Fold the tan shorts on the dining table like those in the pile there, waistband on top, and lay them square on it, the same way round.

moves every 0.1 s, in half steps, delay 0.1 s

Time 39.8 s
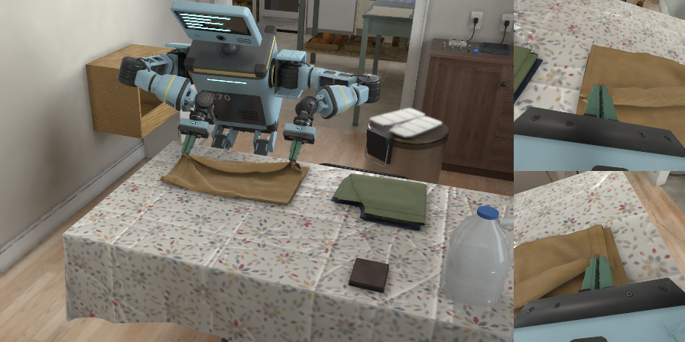C528 R438726710475564427405500533004e380668770 L534722694475564428406500533003e611682776

R504518515494502502500 L512528537494500502500
R505516512496500501500 L511526535494500502500
R503514510497500503500 L511524532494500502500
R502514512497500503500 L511522529
R503514510496500501500 L510522528497500500500
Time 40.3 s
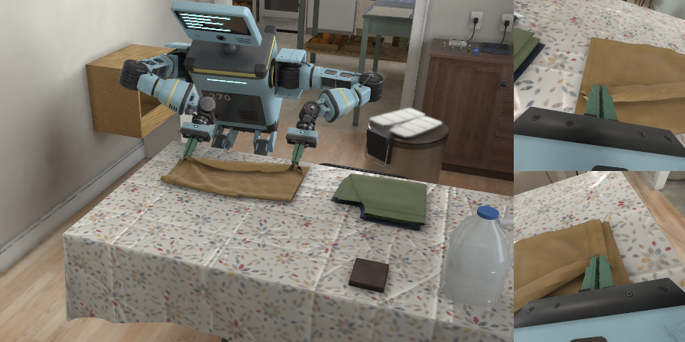C528 R439731714474560424406500533004e382671769 L538730704474559424406500533003e616683787

R502512509496500501500 L509518526496500501500
R501510507 L508516522
R501506504 L506510513498500501500
hold
hold
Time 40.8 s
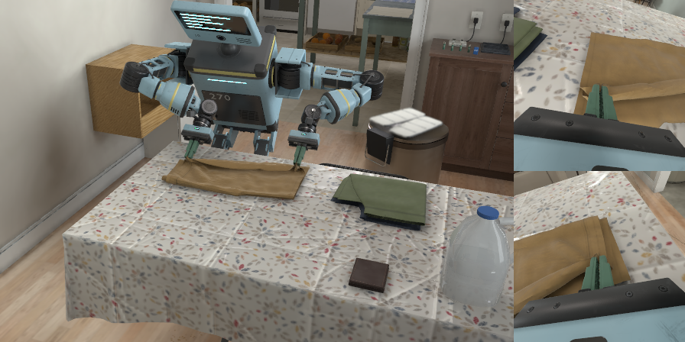C528 R439733716474559423405500533004e382672768 L539733709473557422406500533003e617683791

hold
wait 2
R496500501500500500510 L503500497500500500511
R494500502500500500526 L506500498500500500527
R491500505e497494503 L509500498
R491500508498502501540e498492501 L512500498500500500518
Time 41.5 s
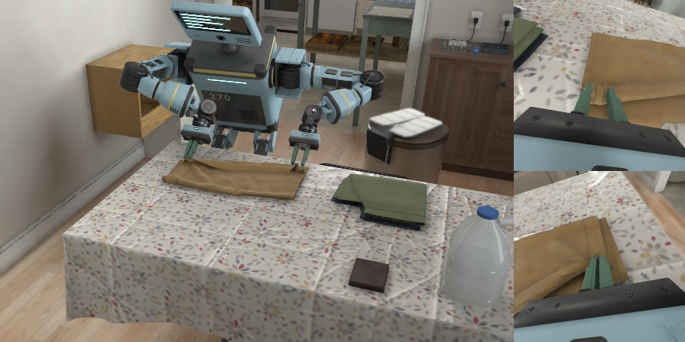C528 R438733716474559423405500532004e381672769 L540733708473557422405500533030e617683792

R489498509500502500540 L513498500
R491498510500500500533 L513496500500500500506
R493496511 L510496502
R499496511500500500511 L509496505502500499507
R503490516504500499500 L509490511506500498500
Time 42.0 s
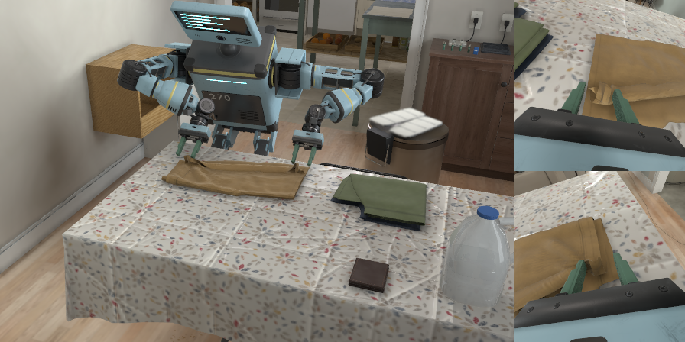C528 R436732719473558423406500533057e380671769 L543733709474558423405500533057e618682795

R506482523509500498503 L511482514510500497503
R508476525510500497500 L510476512515500496500
R509474526513500494500 L508474509516500494500
R509472526518500493500 L505472503521500493500
R509468526521500493500 L504466499522500492500
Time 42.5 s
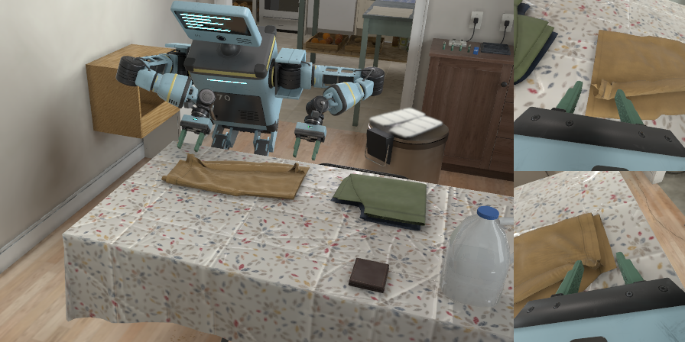C528 R438726726476567430406500533060e378666771 L546726711476569431406500533060e618681797

R509462526522500492500 L502460496526500491500
R509458526526500491500 L501458494528500490500
R509456524528500490500 L498456494528500490500
R508456522528500490500 L496454493528498490500
R508456519528500490500 L495454491528498493500e476486434
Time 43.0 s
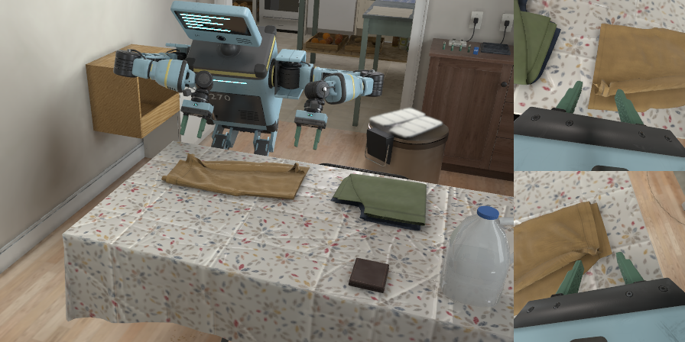C528 R441715733482583448405500533060e375660775 L546715710483585451406501533060e615680784

R508456516528500490500e498488507 L491456489526500491500e470480436
R510456515528500490500e499484506 L487456485526500491500
R510456512531500490500 L486454480526500491500
R510452509531500490500 L484454477526500491500
R510458509528500490500 L481458477525500490500
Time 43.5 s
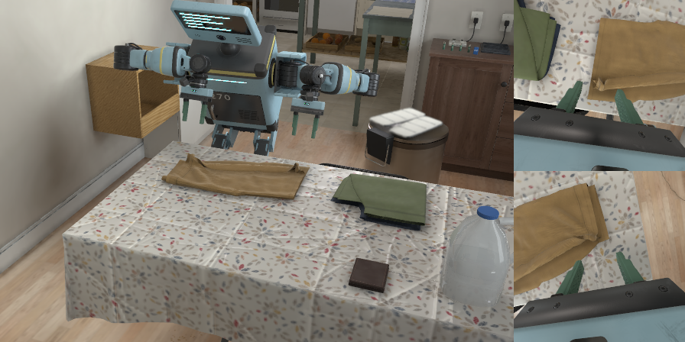C528 R443702736490596473405499533060e375655776 L543702706490596474406499533060e604674766

R506474508518500493500 L487472485515500493500
R503490503 L495490494
hold
hold
hold
